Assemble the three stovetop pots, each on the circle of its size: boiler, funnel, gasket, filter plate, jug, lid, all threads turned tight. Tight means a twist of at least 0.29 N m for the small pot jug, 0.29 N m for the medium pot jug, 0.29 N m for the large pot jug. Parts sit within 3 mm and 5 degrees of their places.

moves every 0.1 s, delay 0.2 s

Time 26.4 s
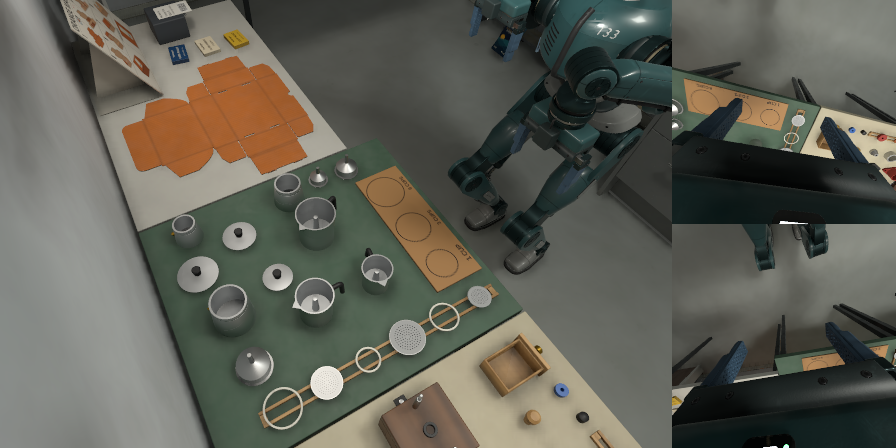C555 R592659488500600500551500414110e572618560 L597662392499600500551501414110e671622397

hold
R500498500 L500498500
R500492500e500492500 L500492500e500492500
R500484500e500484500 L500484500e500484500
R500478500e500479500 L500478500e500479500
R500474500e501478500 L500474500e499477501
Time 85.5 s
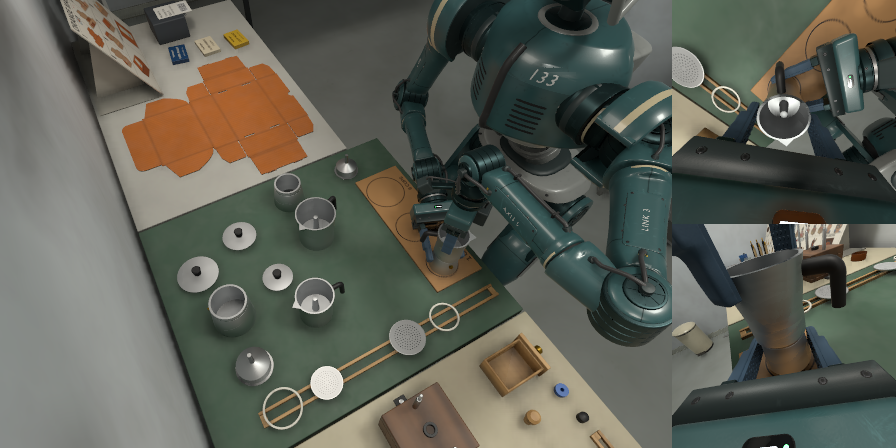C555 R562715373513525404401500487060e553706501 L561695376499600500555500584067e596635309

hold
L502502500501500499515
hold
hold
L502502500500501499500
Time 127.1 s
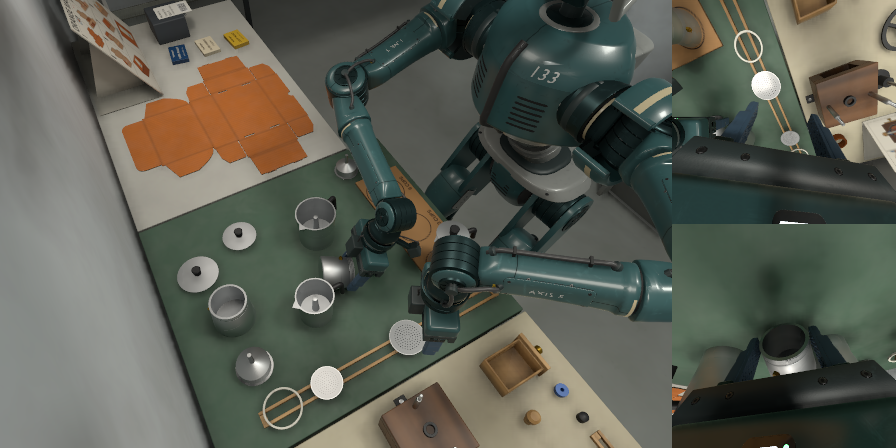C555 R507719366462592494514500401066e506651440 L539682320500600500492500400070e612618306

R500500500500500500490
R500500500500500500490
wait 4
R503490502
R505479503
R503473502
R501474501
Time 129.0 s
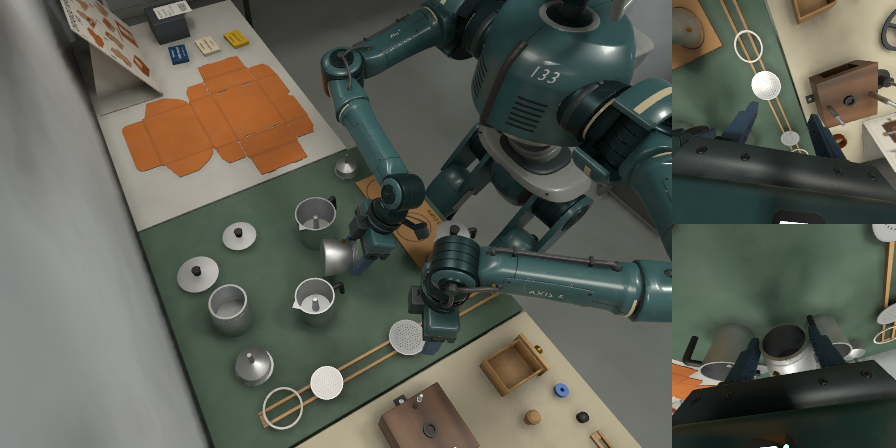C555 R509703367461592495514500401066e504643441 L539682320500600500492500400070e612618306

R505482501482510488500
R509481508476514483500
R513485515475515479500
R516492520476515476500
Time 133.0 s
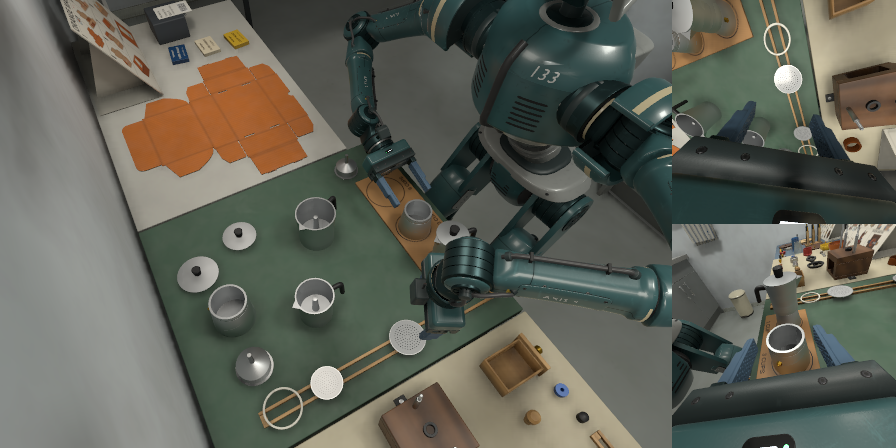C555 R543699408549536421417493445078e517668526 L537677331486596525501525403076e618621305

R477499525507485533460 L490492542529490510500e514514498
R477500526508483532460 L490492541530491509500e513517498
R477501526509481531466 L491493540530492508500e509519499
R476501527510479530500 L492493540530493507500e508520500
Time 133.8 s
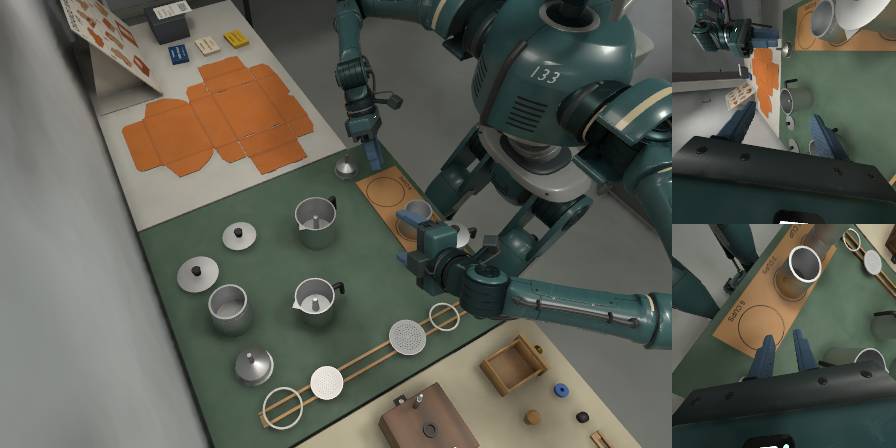C555 R523699430525588459485462409026e511651528 L529670366456538581506591460076e625637304

R476503527517473519500 L494501531526498505500e497552512
R476504527518472517500 L496507523518499503500e497544513
R479507524515476513500 L498508513510499502500e498529510
R486511517511483508500 L499504505504500501500
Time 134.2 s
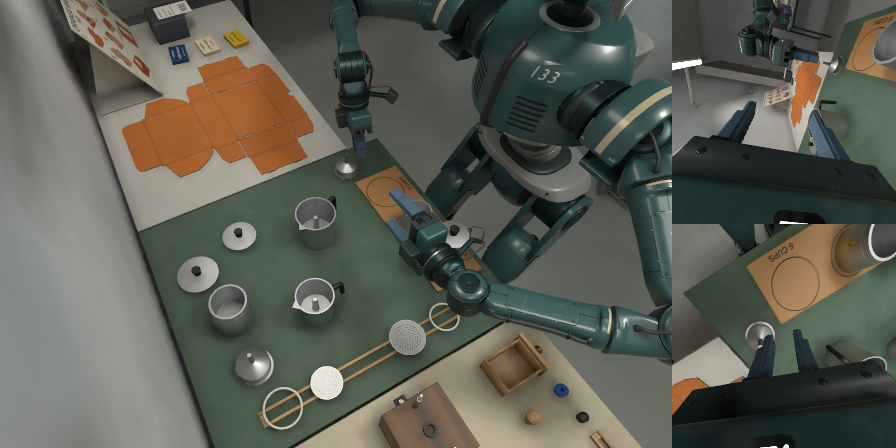C555 R513700440510598485527483405026e508650525 L526670378452506587501600494076e624654307

R492510511507490504500
R496505504503496502500
hold
hold
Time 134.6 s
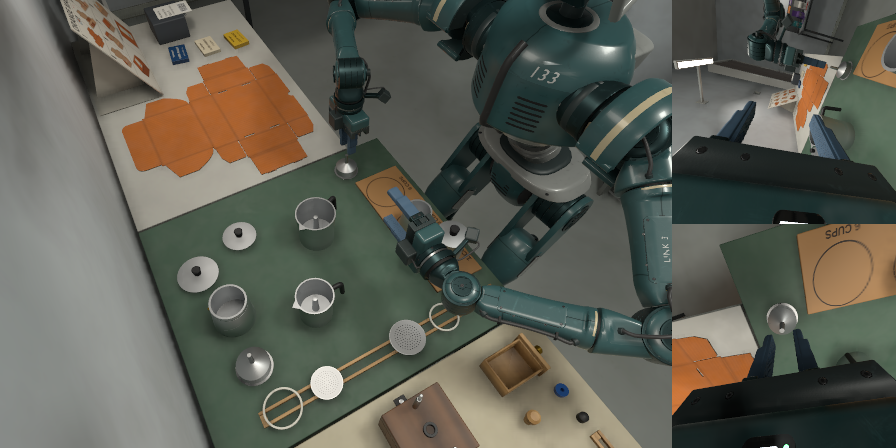C555 R507703447500600500548500413026e506650523 L526672380452500588500600500076e624661309

hold
R501512501
R501522502
R500522502
R500516500
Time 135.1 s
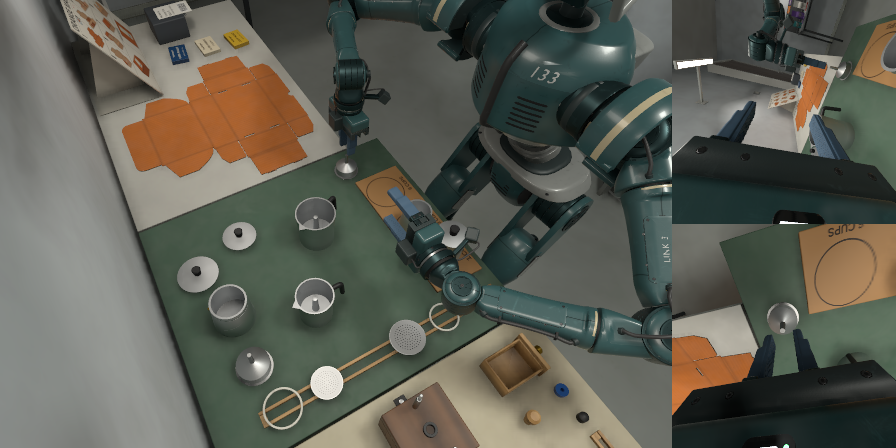C555 R507705447500600500548500413026e507650523 L526672380452500588500600500076e624661309

R500509500
hold
hold
R500499500500500500473
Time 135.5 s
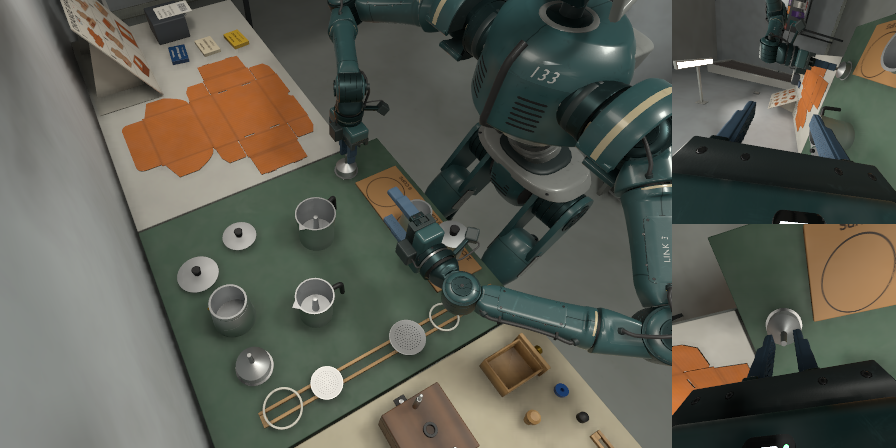C555 R508712448500600500548500413026e508653523 L526672380452500588500600500076e624661309

hold
hold
hold
hold
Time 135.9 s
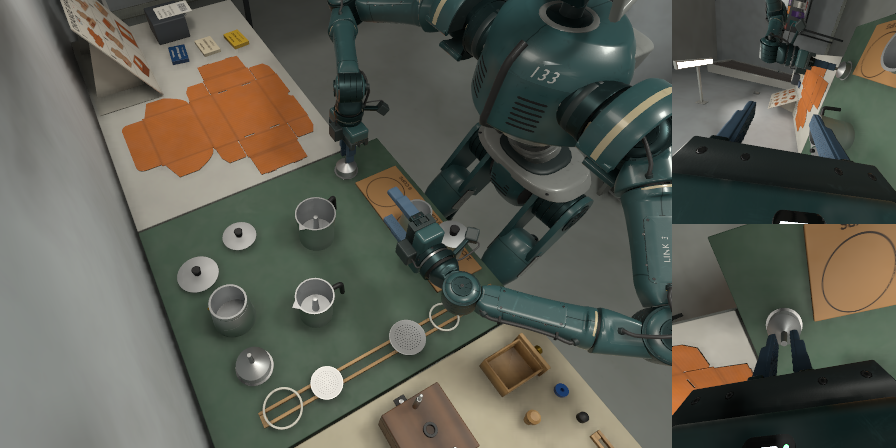C555 R508712448500600500548500413009e508653523 L526672380452500588500600500076e624661309

hold
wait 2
R501486494498501499500
R502473488494503497500
R505472480487506492500
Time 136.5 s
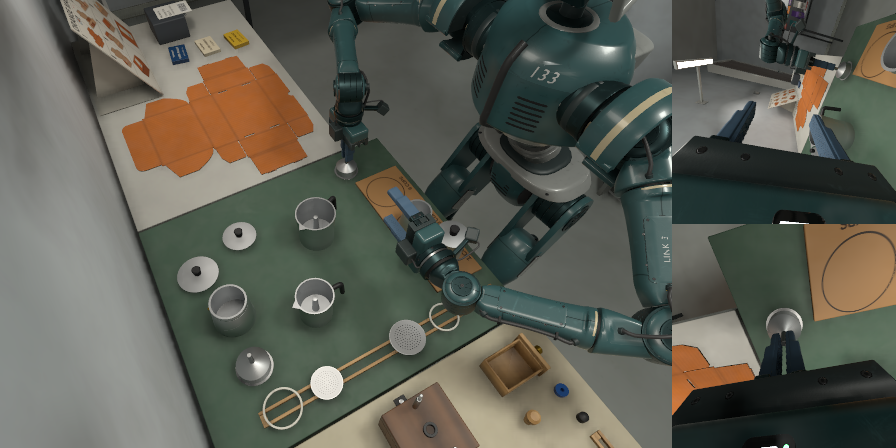C555 R508712448500600500548500412007e507652523 L526672380452500588500600500076e624661309

R506477474481509487500
R506479468477510483500
R507478465475510482500
R507478465476511481500
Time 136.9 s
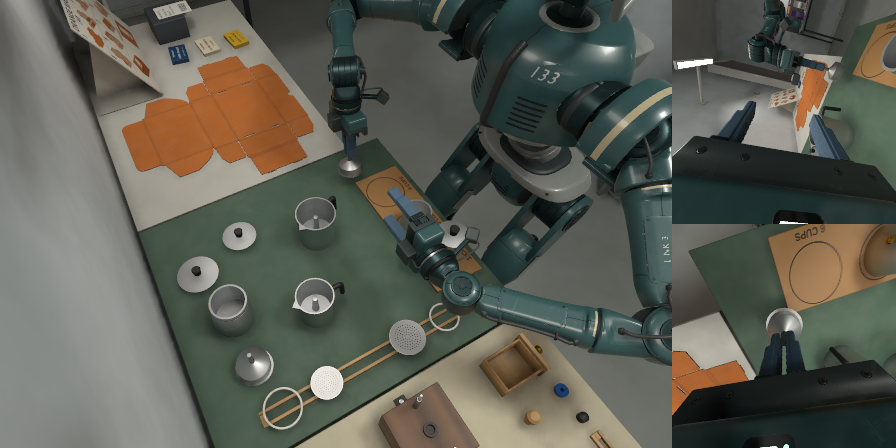C555 R510700438513597477537474411007e509650526 L526672380452500588500600500076e624661309

R507478465476510480500
R507479464476509479500
R506479465477508478500
R506478465478507477500
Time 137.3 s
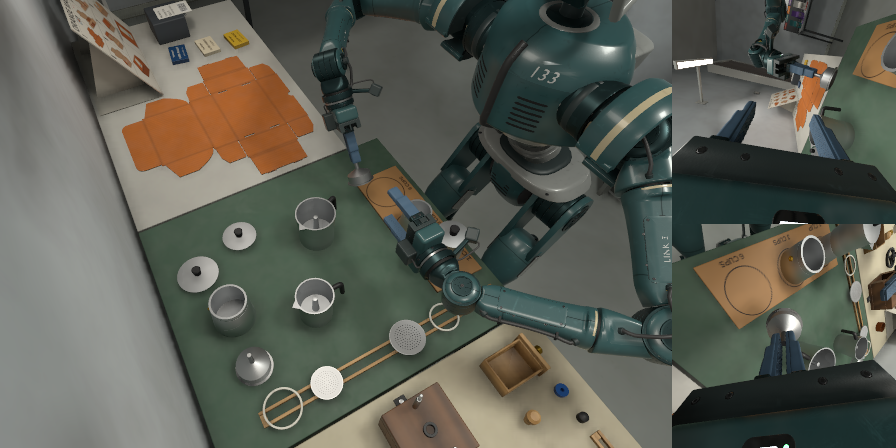C555 R513690422532575442511437423007e511652528 L526672380452500588500600500076e624661309

R506477465478507477500e501520490
R505477467479505477500
R505477468479504476500
R504478471481503477500
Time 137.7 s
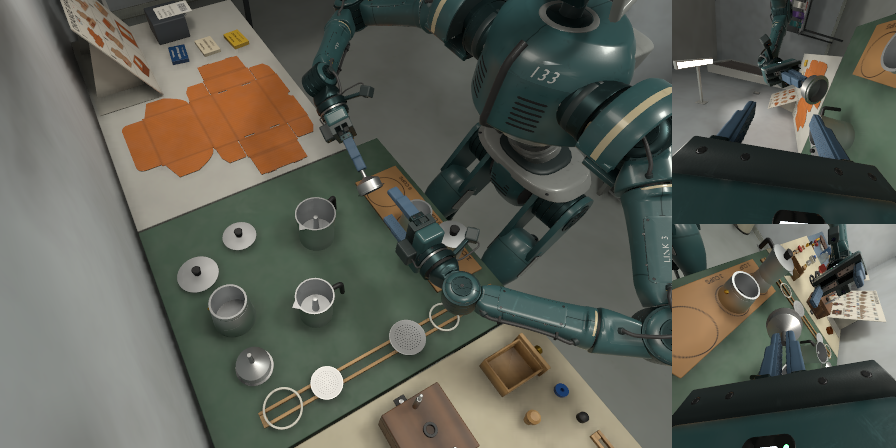C555 R515682409544544421482418445007e511658525 L526672380452500588500600500076e624661309

R503482477484502481500
R502489487490500489500
hold
hold
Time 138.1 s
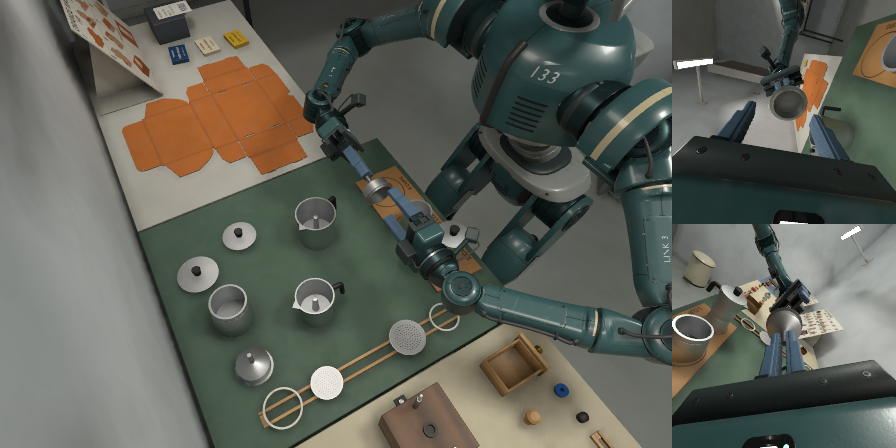C555 R517672396548502412451418471007e514674515 L526672380452500588500600500076e624661309

R501500500500500500500
L499500502500500500483
L495499509
L490497515501499500500e490512506
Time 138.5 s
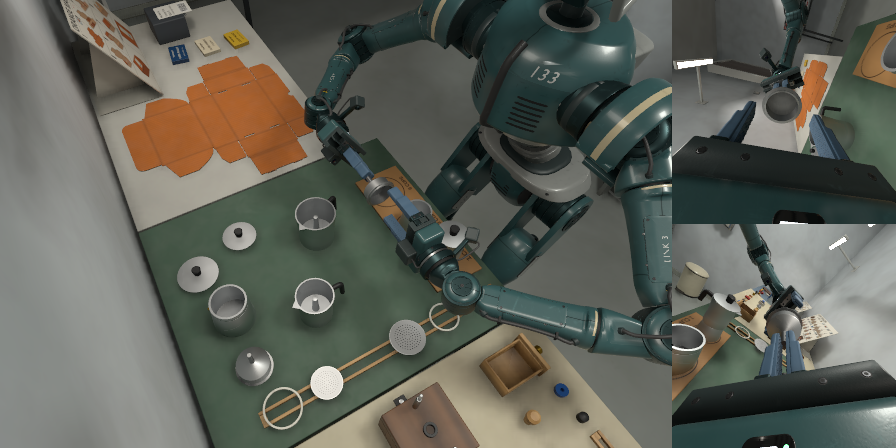C555 R517672396548500412450418472007e514674515 L526672380452500588500600500073e623661309

L490498514e491514507
L494500510e494508504
L497500505e497504502
R500500500
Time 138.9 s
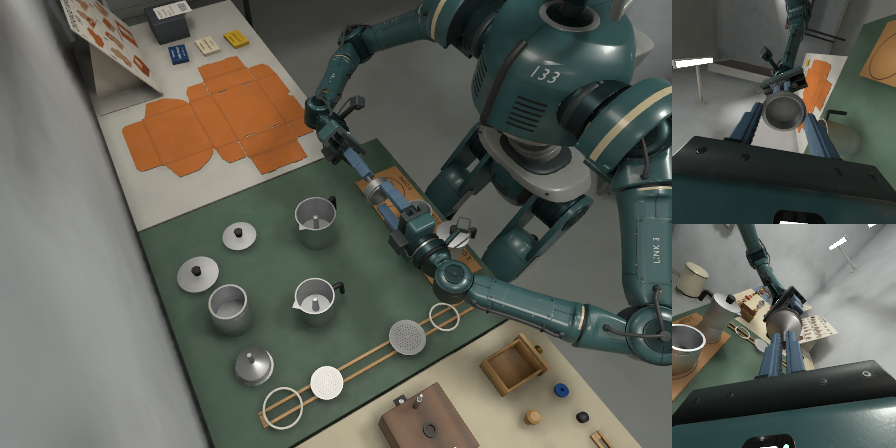C555 R517672396548500413450418472007e514674515 L523671385451499587500600501059e620665311

hold
L500500501500500500489
hold
hold
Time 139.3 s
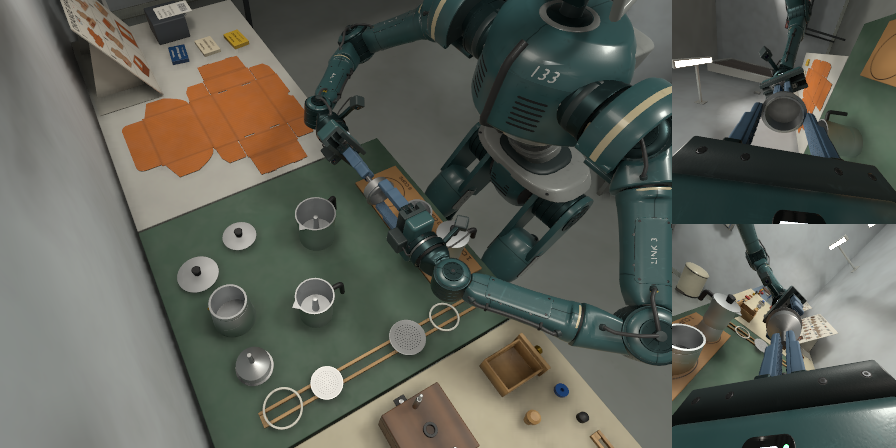C555 R517672396548500413450418472007e514674515 L522671386451500587500600500055e619666311

hold
hold
L500500501500500500492
hold
hold
R501500499500500500519
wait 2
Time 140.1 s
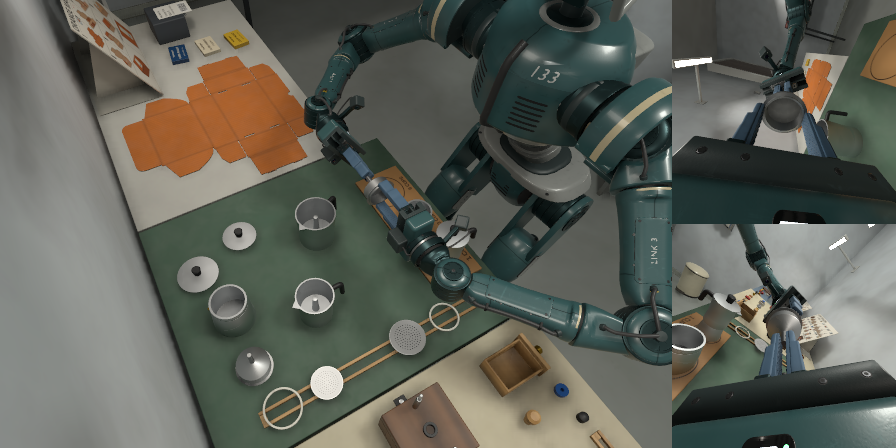C555 R517672396548500413450418472010e514674515 L522671386451500587500600500054e619666311

hold
hold
hold
R497500505 L502499495
R492500514 L506499487e512502500
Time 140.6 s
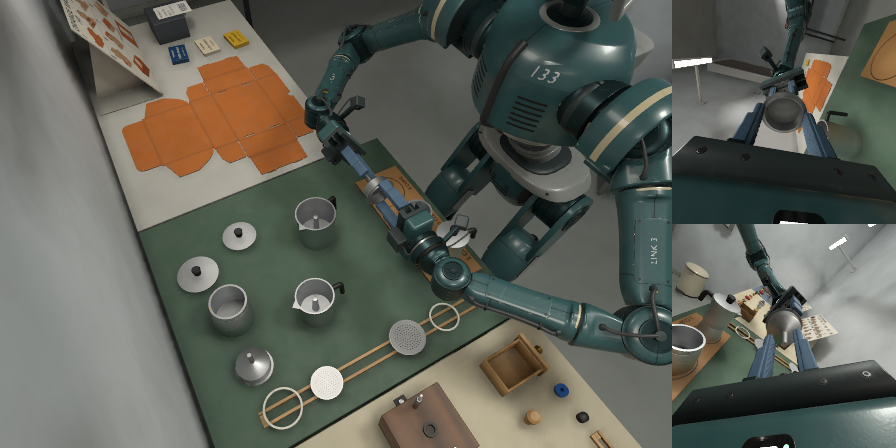C555 R517672396548500413450418472026e514674515 L522671386451500587500600500054e619666311

R490497518 L511501485499500500500e517504501
R492492516 L514502490498500499500e518502500
R494491512504500504500 L515504499493500496500e514493497
R495495508510500511500 L514507508485500491500e506480491
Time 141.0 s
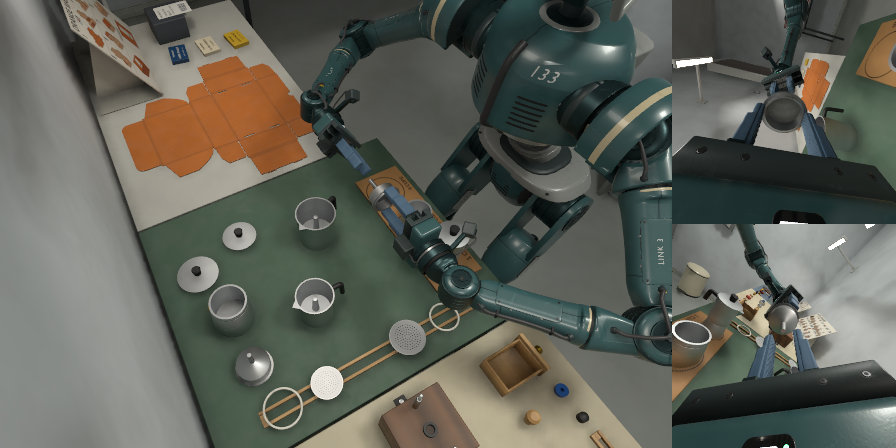C555 R513670402548500412450418472026e515672520 L526672381451502587501600499054e625666311

R496500506514499517500 L513509513478501488500e495466486
R497502506517497521500 L513510515474501486500e487459485
R497502506519496523500 L513510515473500485500
R496501507520496523500 L513510515472500484500
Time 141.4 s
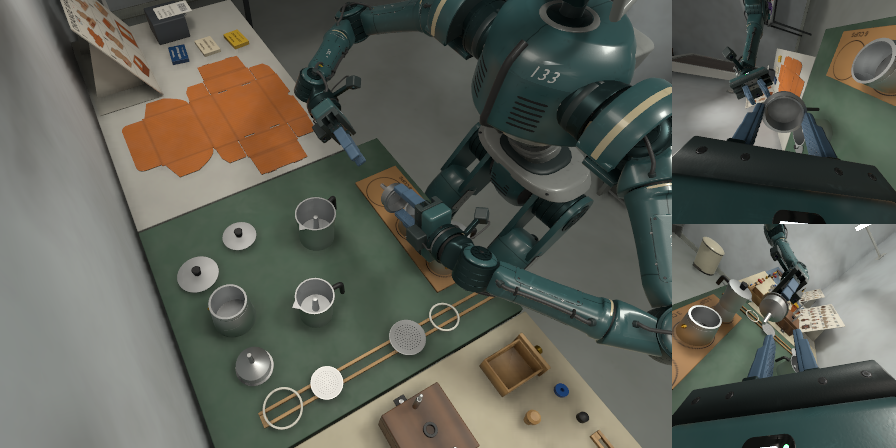C555 R512669405547528416470416455026e510660523 L532675386454535582516594470054e624654307

R495501507520495521500 L512510515473500484500
R495500507520494521500 L511509514472500484500
R496500508520493521500 L511509513472500484500
R495499508521492520500 L512509513472500484500e439470519
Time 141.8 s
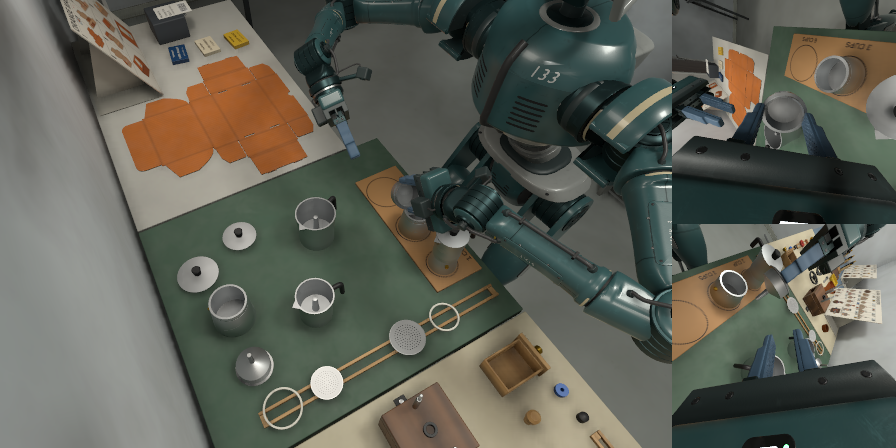C555 R510670408537565434501428430026e503650517 L538680393467574559536567435054e608640306

R495498508521491519500 L513509512473500485500
R495497508522491518500 L513510511472500485500
R495497509522490517500 L512512510475500485500
R495496509523489517500 L510514509479500488500
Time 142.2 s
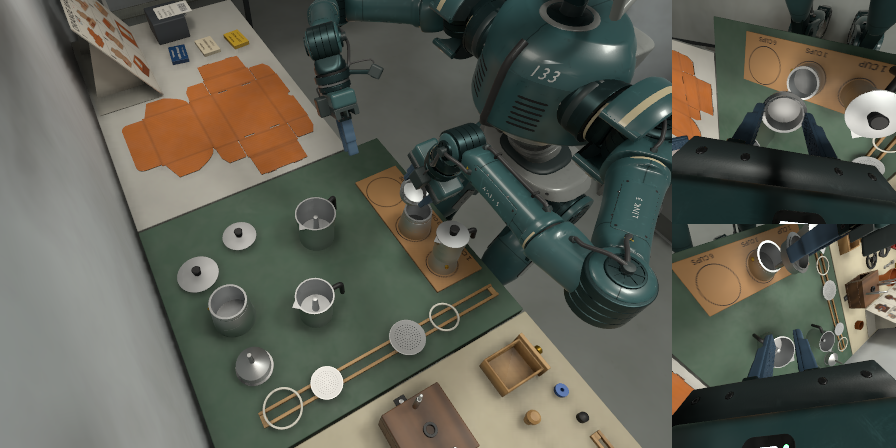C555 R508669412521590463528458414026e496642504 L543684398487597522546526415054e581627317

R495496508521490514500e491477466 L507520506486500492500e471496528
R496495507519492512500e495473473 L503527503e485507516
R497497506513494508500e498477484 L501524501499500499500e495511504
R499499503506497503500e499489494 L501513500
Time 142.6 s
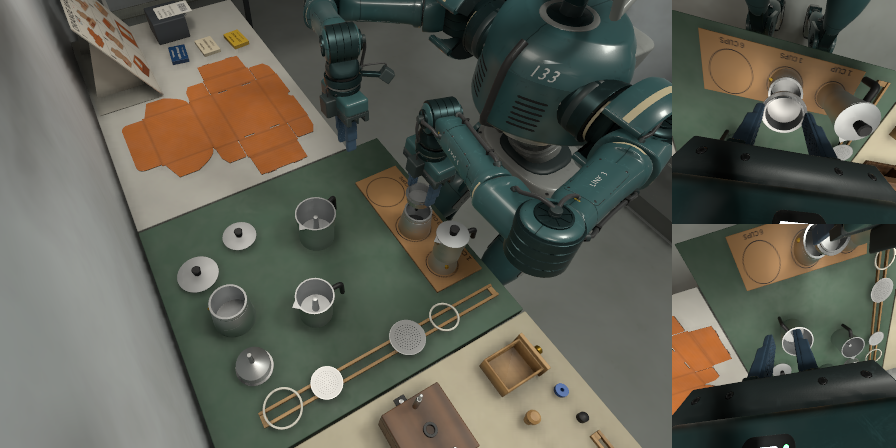C555 R506667415505599491545490411026e493635493 L546691400500600500548500412054e569624329

R500500501
R500500500500500500500
hold
L501501500501500499500
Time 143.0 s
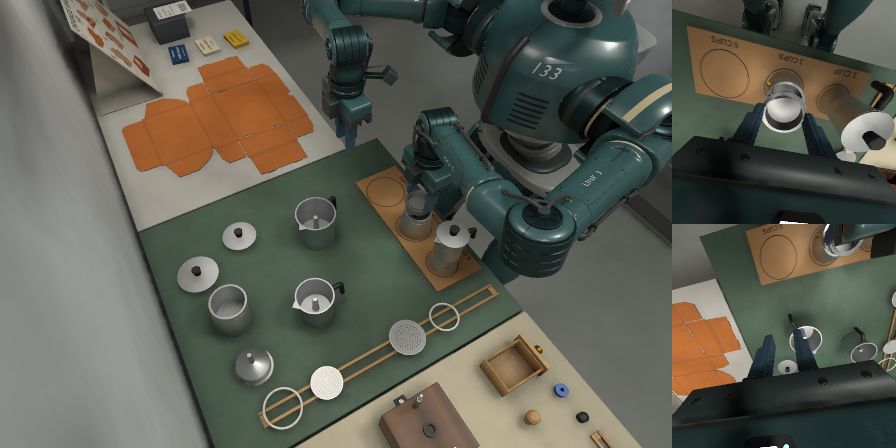C555 R505667416500600500549500413026e492629488 L546696401500600500548500412054e567627330

L502504500502500496500
L502507501504500494500
L501508501504500493500
L501507500503500495500
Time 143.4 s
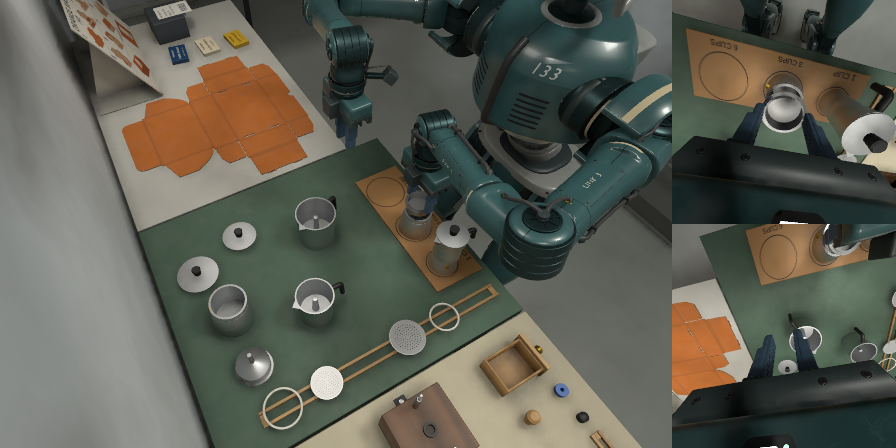C555 R505667416500600500549500413026e492629488 L547698401505600503548500412054e568629329

L501506500
L500504500
L499503500
L499503500499500501500
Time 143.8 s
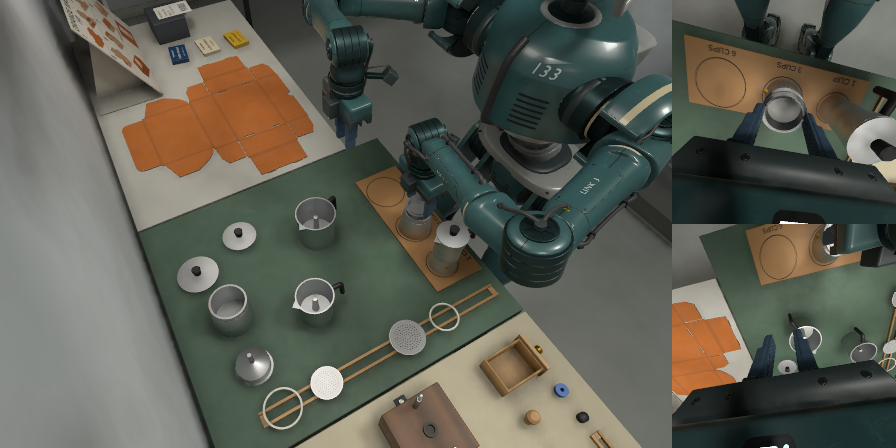C555 R505667416500600500549500413026e492629488 L547700401510599506548500412054e568631329

L500502500498500503500
L501501500497500505500
L501502500496500507500
L501502501497500506500
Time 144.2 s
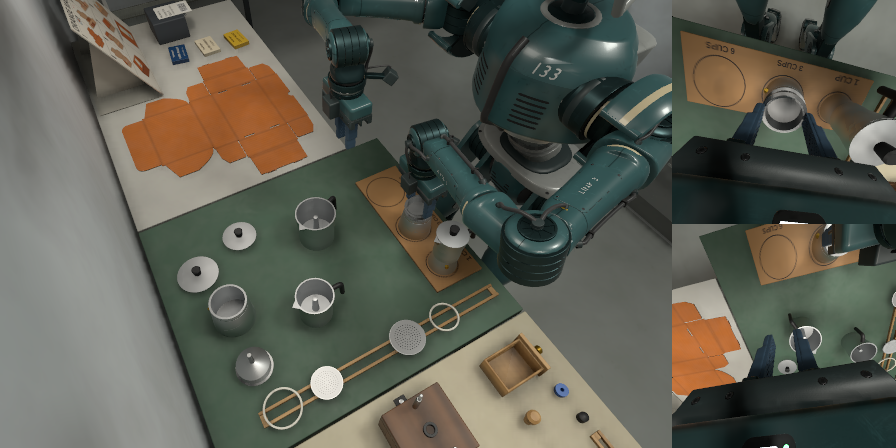C555 R505667416500600500549500413026e492629488 L547701401506600503548500413054e568631329

hold
hold
hold
L500503500
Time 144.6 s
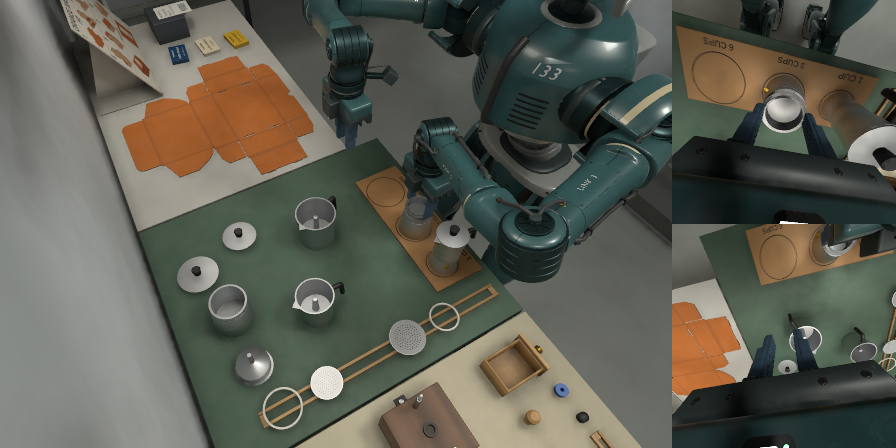C555 R505667416500600500549500413026e492629488 L547702401500600501548500412054e567631330

L500505500
L501507500
L500507500499500500512
hold
hold
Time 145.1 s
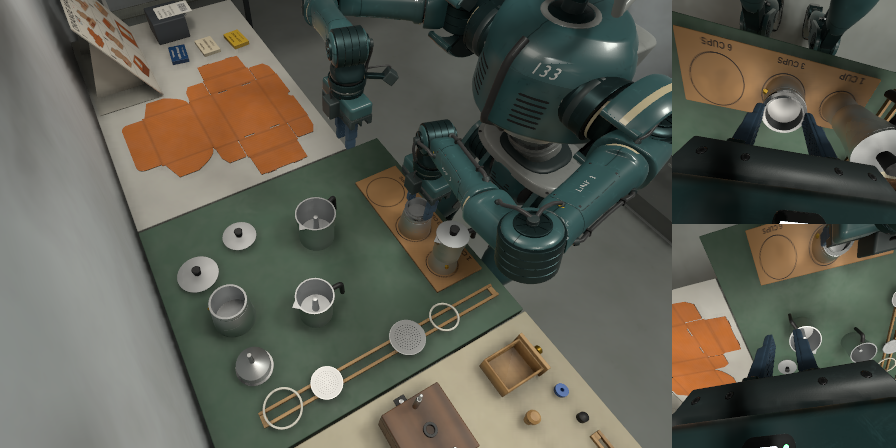C555 R505667416500600500549500413026e492629488 L547704401500600500548500413054e567632330

hold
L500496499
L500479498
L498462493501500500511e508474492
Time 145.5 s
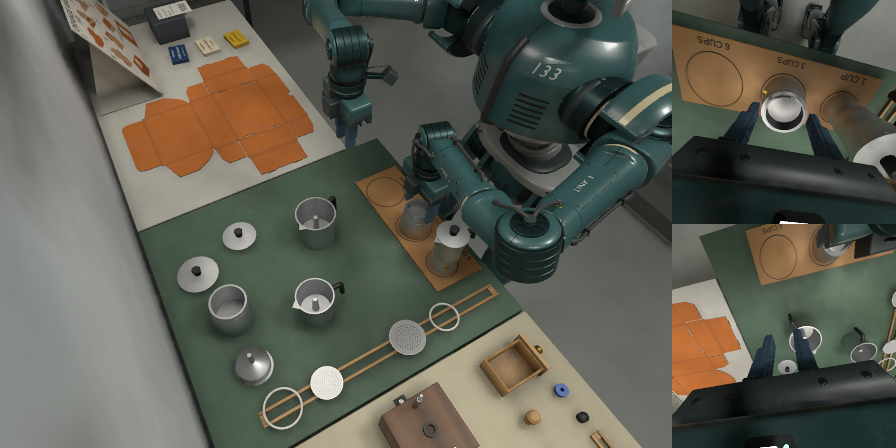C555 R505667416500600500549500413026e492629488 L547704401500600500548500413066e567632330

L494461476500498500500e520473480
L489470458500496500500
L486489446500494500500
L486506440500493500500
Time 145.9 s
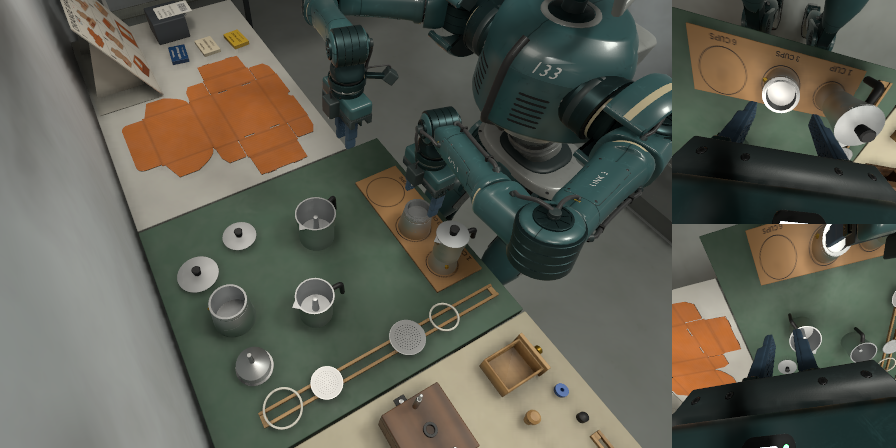C555 R505667416500600500549500413026e492629488 L545690394500600500550500413077e575623323

L494517439500493500500
L503520440499493500500
L516522444499493500500e546508479
L527524449500493500500e552509481
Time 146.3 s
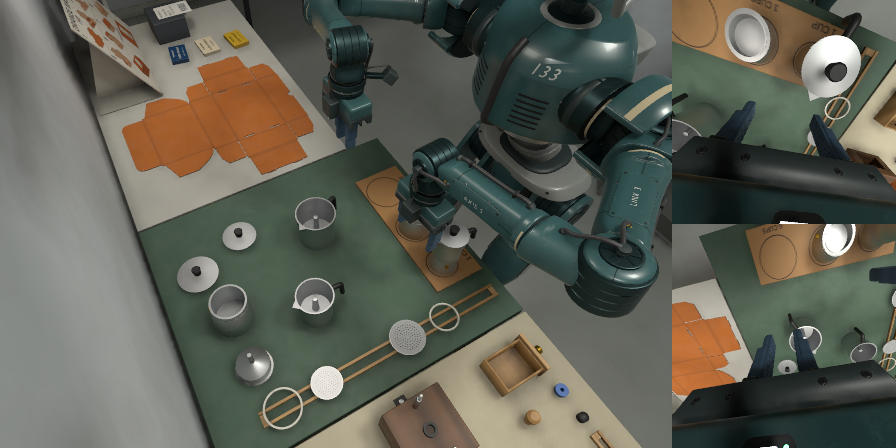C555 R505667416500600500549500413026e492629488 L541692371500600501558501418077e588625313

L533530457500493500500e551511485
L533536465499493500500
L522534479499495500500
L511529490
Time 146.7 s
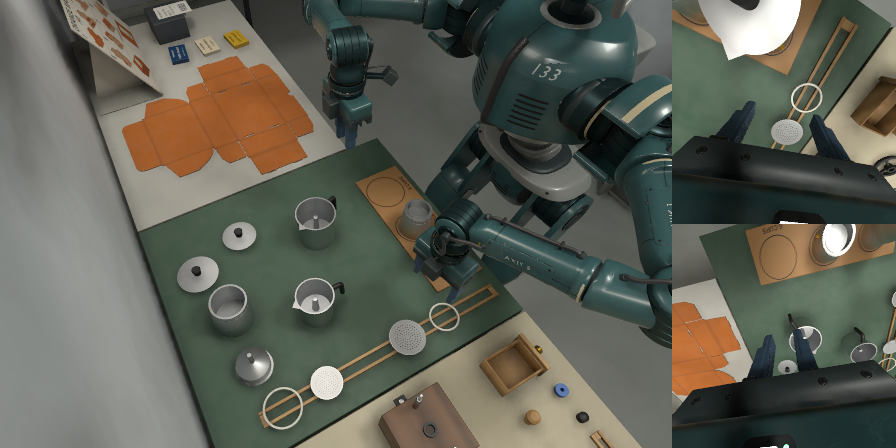C555 R505667416500600500549500413026e492629488 L553705347500600501567501426077e614631304

L504518496
hold
hold
hold
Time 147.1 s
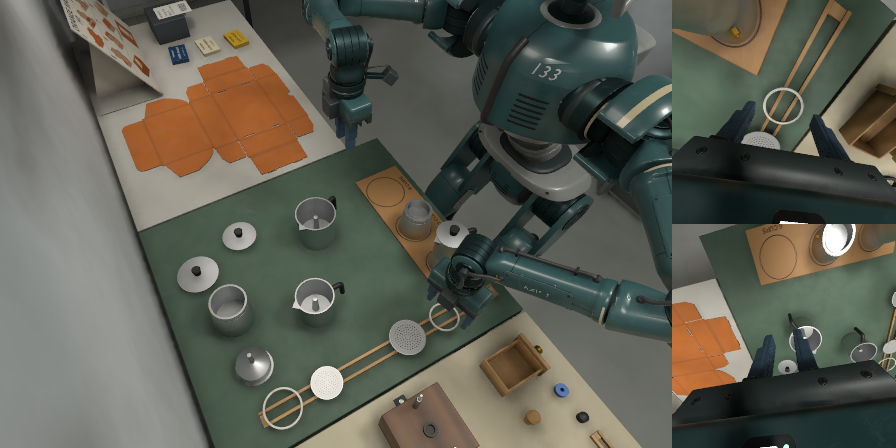C555 R505667416500600500549500413026e492629488 L558715343500600500569500428077e617634304

hold
L499509500
L499517500
L499517500
L500512500
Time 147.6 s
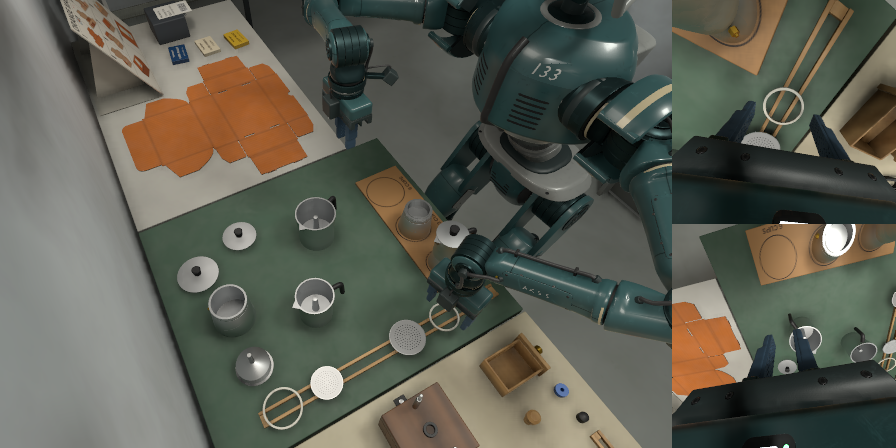C555 R505667416500600500549500413026e492629488 L558718343500600500569500428077e616636304

L500506501
hold
L500500500
L500500500500500500483
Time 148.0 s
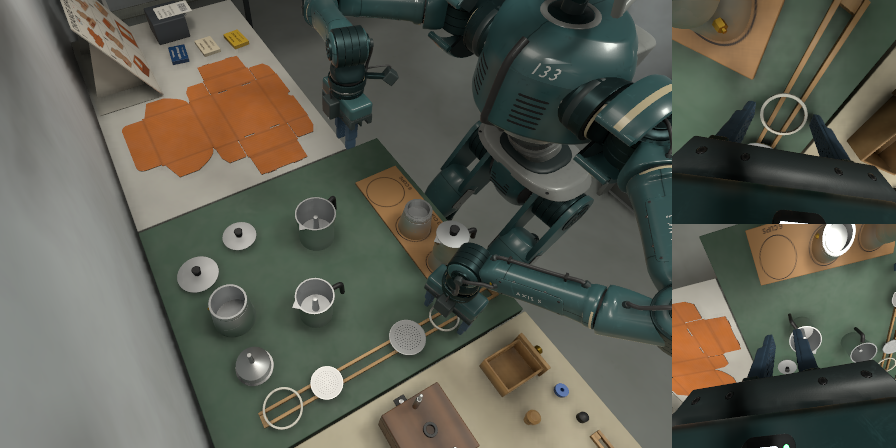C555 R505667416500600500549500413026e492629488 L557722343500600500569500428077e615638304

hold
hold
hold
hold
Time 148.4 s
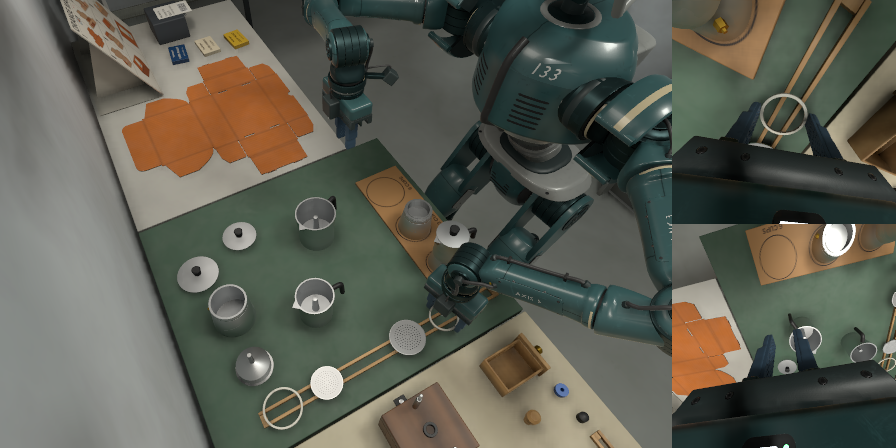C555 R505667416500600500549500413026e492629488 L557722343500600500569500428063e615638304

L500500500500500500496
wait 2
L499482500500500500504
L498462501e506483498
L495450505500502500500e503477498
Re499500500 L489448510500504500500e494478500
R500501500 L480453519500508499500e478481503
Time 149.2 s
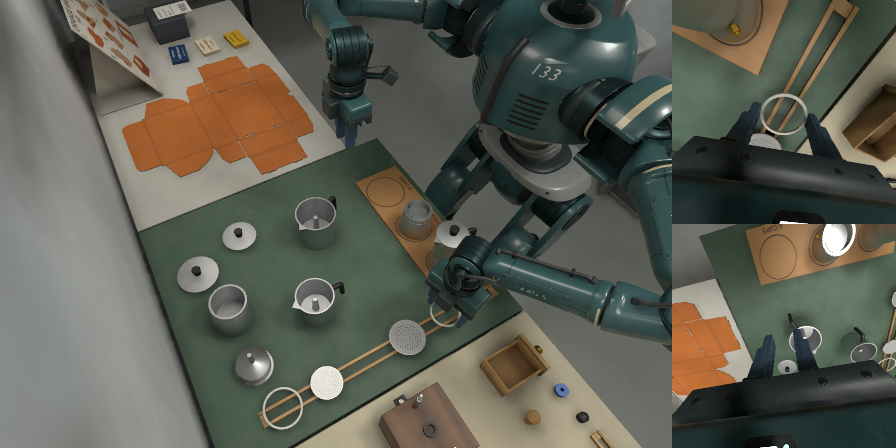C555 R505667416500600500549500413026e492629488 L557711343500600500569500428063e616632304

L471462529500511499500e461483508
L468476539500513500500e450489514
L470486546500513500500e448492518
L480491552500513500500e451493521
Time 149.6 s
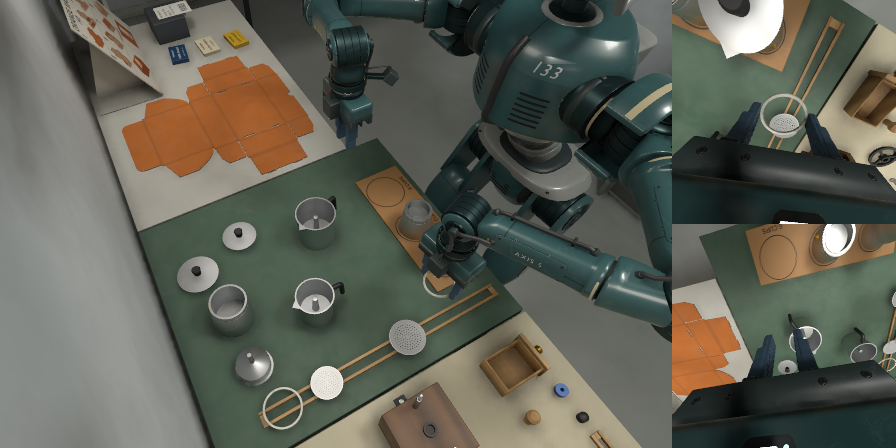C555 R505667416500600500549500413026e492630488 L549694351500600500561500421063e607626306

L492493556501513500500e456495524
L503493558501513501500
L510495558501512501500
L513504555500512500500
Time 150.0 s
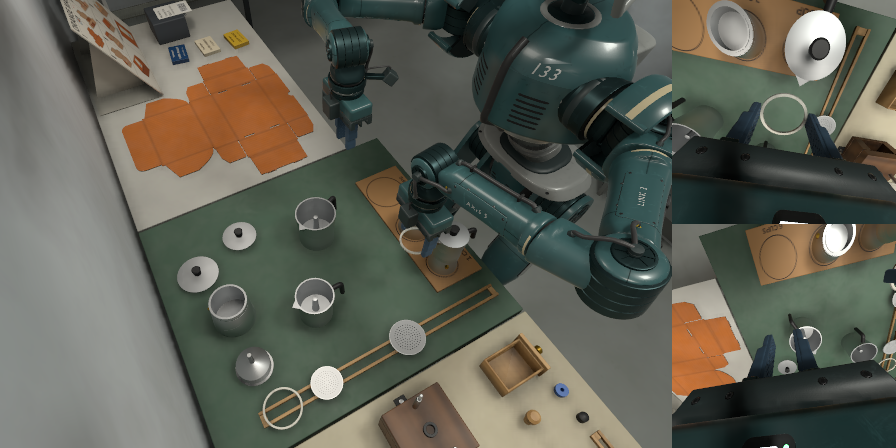C555 R505667416500600500549500413026e492630488 L540689376501600500542500409063e582622317

L512513548500512500500
L508520532501508500500
L504522515
L502515504
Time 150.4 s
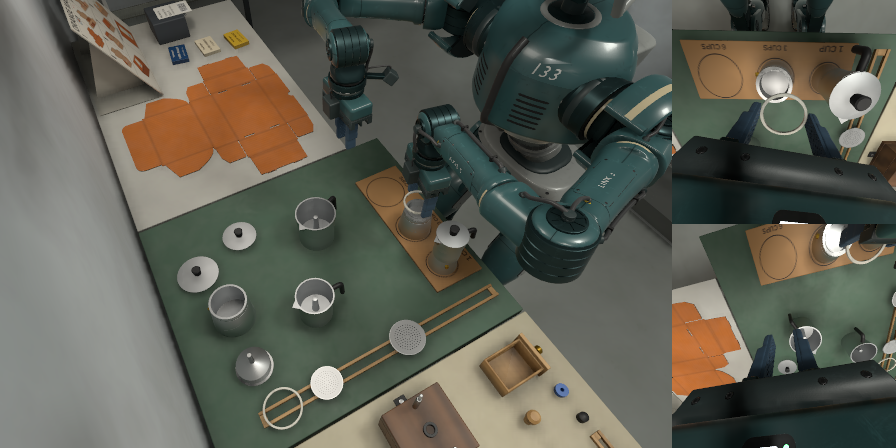C555 R505667416500600500549500413026e492630488 L545692399500600499525500403063e568625329

hold
hold
hold
L500506500501500497500
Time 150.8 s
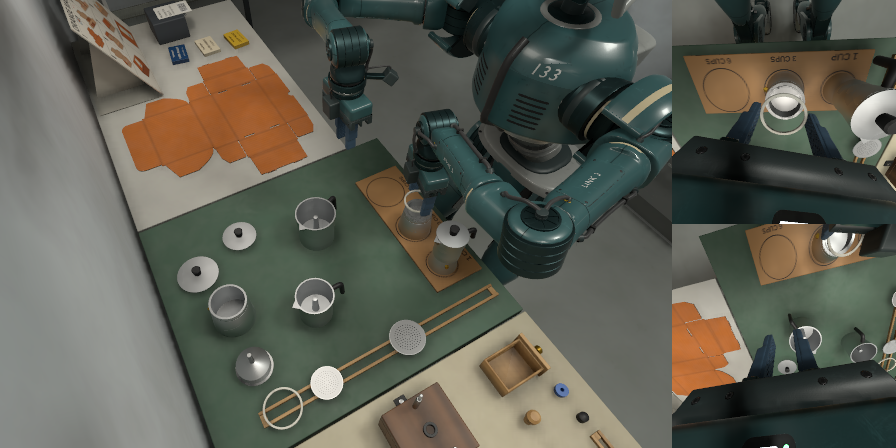C555 R505667416500600500549500413026e492630488 L546697401500600500524500403063e567627330

L501513500501500494500
L501514500502500492500
L501511500502500493500e498506503
L502508500501500496500
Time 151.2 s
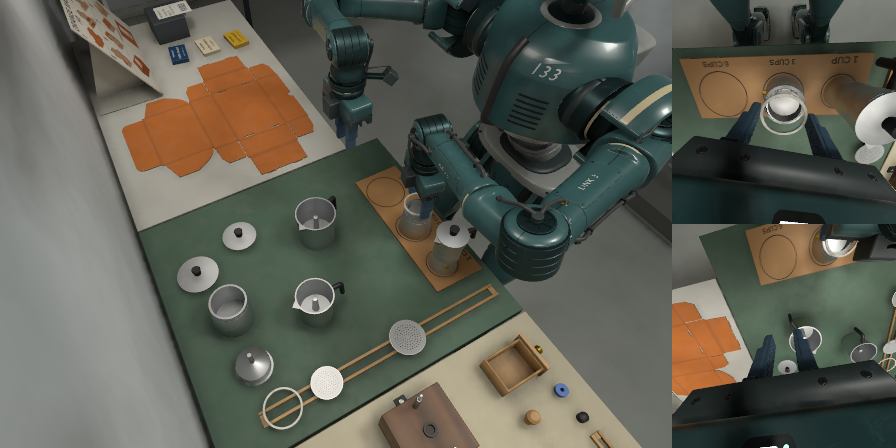C555 R505667416500600500549500413026e492630488 L546701401507600502524500403063e567631330

L501506500
L502503500
L503501501
L502501501499500503500
